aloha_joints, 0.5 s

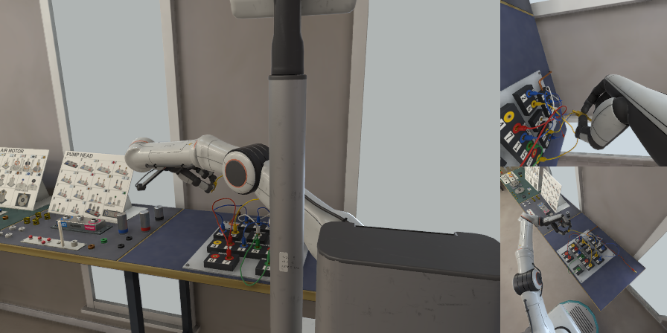R joints -66 53 45 151 -114 -95, 549 512 1092, 27 -72 -64, 96 17 22, 0, tips 24 51 155, 26 77 157, 10 64 90, -15 61 80, -31 60 72. Torso joints 500. Base. Camera -566 70 1477, 93 26 -26, 27 -96 -2
[-1.156, 0.931, 0.788, 2.628, -1.993, -1.650, 0.00, 0.024, 0.051, 0.155, 0.026, 0.077, 0.157, 0.010, 0.064, 0.090, -0.015, 0.061, 0.080, -0.031, 0.060, 0.072, 0.500, 0.000, 0.000, 0.000]

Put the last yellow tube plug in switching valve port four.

[-1.197, 1.097, 0.782, 2.545, -1.891, -1.886, 0.00, 0.027, 0.067, 0.147, 0.030, 0.061, 0.147, 0.010, 0.064, 0.089, -0.015, 0.061, 0.079, -0.030, 0.059, 0.073, 0.500, 0.000, 0.000, 0.000]
